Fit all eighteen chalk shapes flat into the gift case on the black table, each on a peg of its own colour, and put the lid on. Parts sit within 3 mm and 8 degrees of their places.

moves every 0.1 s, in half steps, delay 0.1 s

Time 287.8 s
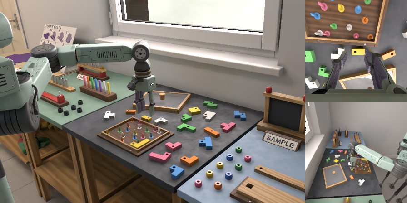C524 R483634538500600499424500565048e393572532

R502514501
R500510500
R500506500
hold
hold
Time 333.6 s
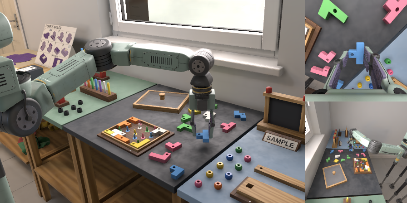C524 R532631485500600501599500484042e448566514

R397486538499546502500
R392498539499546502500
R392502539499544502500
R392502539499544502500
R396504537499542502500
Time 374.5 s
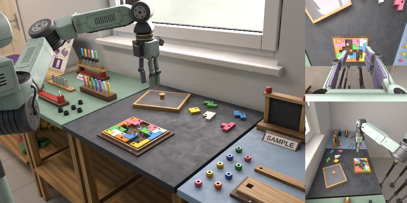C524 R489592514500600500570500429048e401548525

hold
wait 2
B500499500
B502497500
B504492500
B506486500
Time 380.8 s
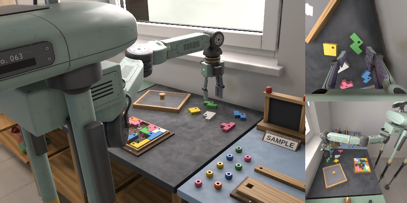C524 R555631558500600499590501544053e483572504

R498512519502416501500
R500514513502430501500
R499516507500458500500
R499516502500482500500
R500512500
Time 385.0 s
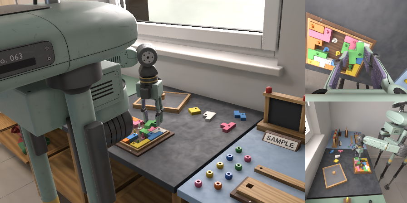C524 R488628504501600501589499455042e400567479

R439510445497540500500
R458514463497528500500
R479516481499516502500
R492516494
R498512499
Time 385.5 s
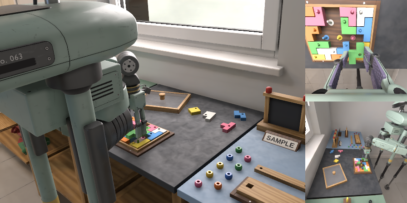C524 R474631491500600500571500430042e387573466

R500508500
hold
hold
hold
R502502501
R501506498
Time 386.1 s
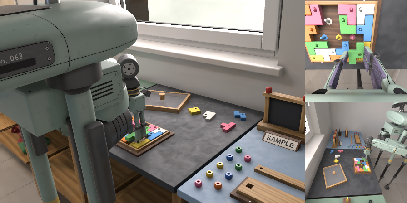C524 R474633491500600500571500429042e387574466

R501510498
R500512500
R500514500
R502516501
R500512500
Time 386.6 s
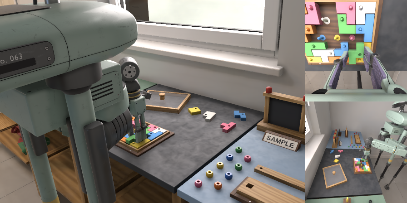C524 R474636491500600500571500429042e387575466

hold
R500502500500498500500
hold
hold
R500500500500500500510
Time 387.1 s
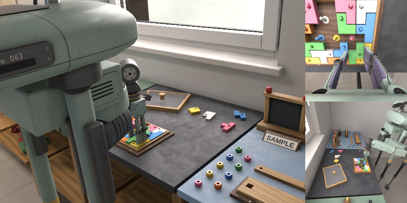C524 R474637491500600500571500430042e387576466

R500500500500500500506
hold
hold
R502498501
R512484502
R526470506
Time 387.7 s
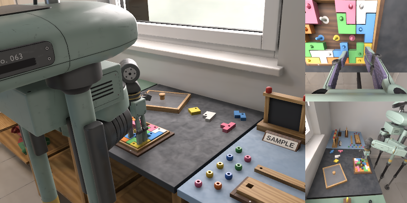C524 R474637491500600500571500430048e387576466

R560472512
R590484519500500500505
R610494522
R615498523
R612500524
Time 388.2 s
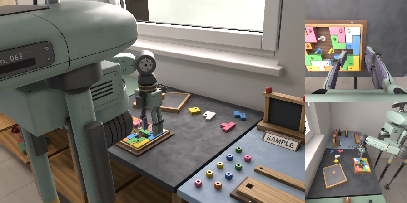C524 R491632495500600500571500430054e402570482

R614500525501498498500
R616500525
R616500525
R615500523e611504541
R616500525e612508534
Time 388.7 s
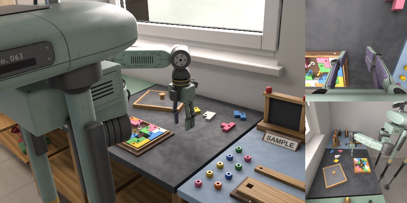C524 R520631501499600500572500431054e430568500

R616502525e611508525
R612502524501498498500e610508517
R612502524
R605504523
R580510518
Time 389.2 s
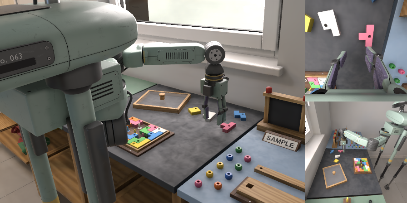C524 R550632508499600500573500431054e460570506

R554514513
R527518509
R510518503
R500512503
R499508502
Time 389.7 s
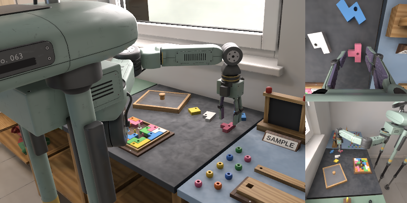C524 R563635511500600500573500431054e472572506

hold
hold
hold
R494506501
R489512501
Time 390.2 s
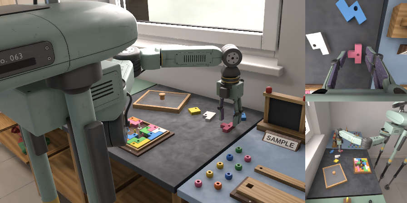C524 R562636511500600500573500431054e472573506

R490516502
R496516502
R500512500
R500508500499500502485
hold
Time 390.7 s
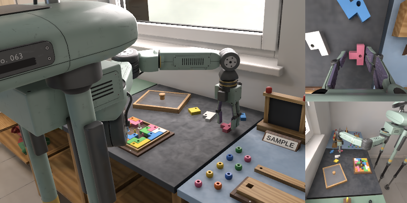C524 R561640511500600500573500431053e470574507

R500500500500500500500
hold
hold
hold
R500496500500500500495
R500478500500498500500
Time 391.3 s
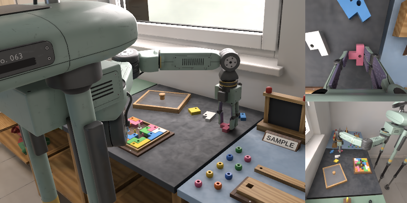C524 R561640511500600500573500431042e471574507

R496458499500492500500
R468446495500474500500
R435450491500456500500
R405466490500446500500
R389486488499442502500
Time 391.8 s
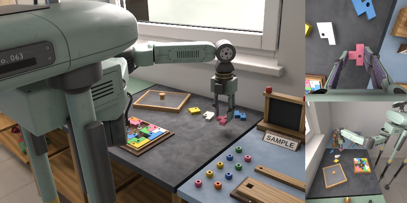C524 R555630510500600500583500445042e464568506

R383498485497440500500
R385502487497442500500
R383502485499442502500
R382500484497440503500e386488460
R382500484499440502500e388490451
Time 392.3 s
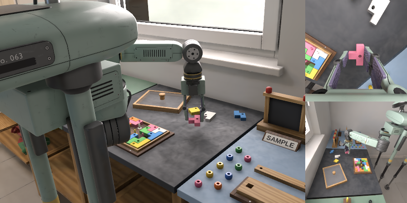C524 R526628506501600500600499493042e435563500

R382500487499440502500
R383500485499440502500
R383500485499442502500
R383502485499442502500
R395504487499446502500
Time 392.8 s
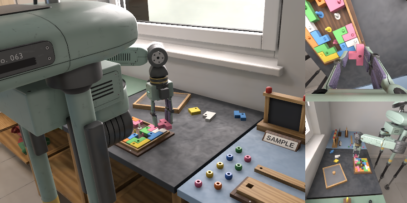C524 R495628502500600500589499545042e407560483

R415510491499456502500
R443514495499472502500
R471516497499486502500
R490516500
R500512500
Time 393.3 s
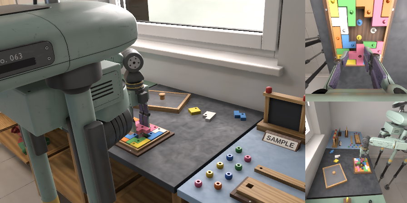C524 R476631499500600500570500572042e393559468

hold
R500504500
hold
R500500500
hold
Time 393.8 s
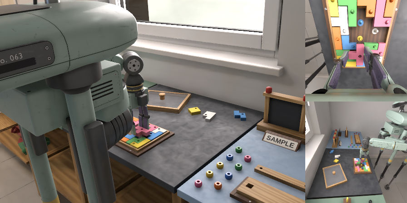C524 R477633499500600500570500571042e393560468

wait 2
R502504501
R502508501
R502510501501498498500
R500512500e497512500
R498514499500500500500e497514503
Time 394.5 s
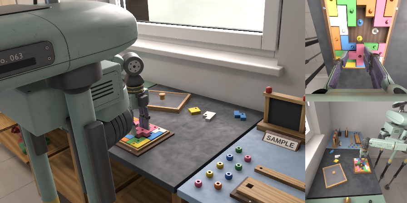C524 R477634500500600500570500572042e393560469

R500514500
R500510500
hold
R500502500
hold
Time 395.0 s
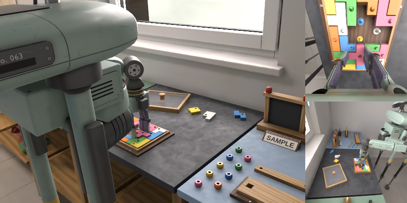C524 R477637500500600500570500572042e392562469

hold
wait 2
R500500500500500500510
R500500500500500500506
hold
hold
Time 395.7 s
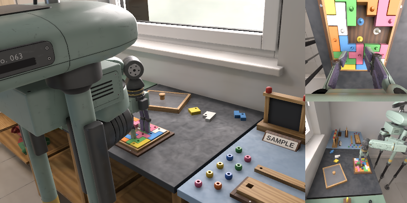C524 R477637500500600500570500572049e392562469

R503492503
R511478506
R531472515500498500500
R559478529500496500500
R581486543500494500505
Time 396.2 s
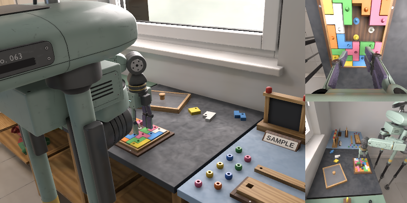C524 R481633502500600500569500572049e395561471

R590494547500494500500
R592498546500494500500
R593500547501494498500
R593502550501492498500
R595500551501492498500e589512552
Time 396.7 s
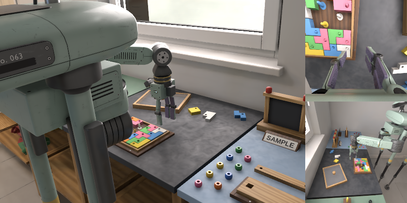C524 R507632516500600499564500577054e420559492

R592500549501494498500e592514546
R593500547501494498500e591514540
R592500549503492500500e593512534
R592502549503492500500
R592502549501494498500
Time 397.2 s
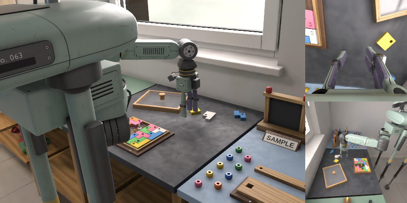C524 R528631527500600500560500580054e439562501

R587504545500494500500
R574506539501494498500
R554512528
R529516518
R514518508
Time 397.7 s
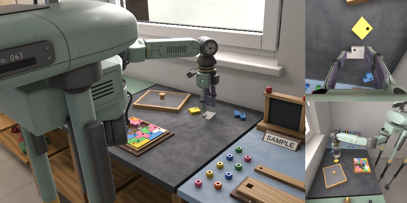C524 R546633537500600499556501583054e461566506

R503514503
R497510500
R497506500
hold
hold
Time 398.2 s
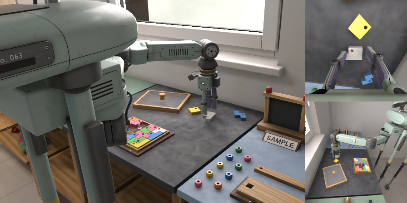C524 R547636537500600500556500583054e462568506

hold
R494504501
R490510502
R490516502
R496518502
R500514500
